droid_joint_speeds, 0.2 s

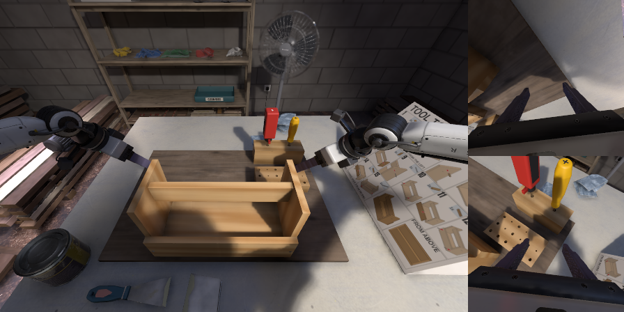R joints 99 57 -115 99 -99 42 20, 585 -260 91, 47 23 -85, 45 -89 1, 88. L joints 89 60 -100 88 -87 52 -1, 589 314 90, 38 -26 -89, 47 88 -5, 88. Torso joints 315. Base. Head 0 43. Camera 153 0 529, 73 0 -68, 0 -100 0

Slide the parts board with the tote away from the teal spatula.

[0.07, 0.28, -0.12, 0.29, -0.17, 0.09, -1.04, 0.59, 0.08, 0.26, -0.14, 0.26, -0.11, 0.05, -1.10, 0.63, 0.001, 0.000, 0.000, 0.00, 0.00, 0.00]
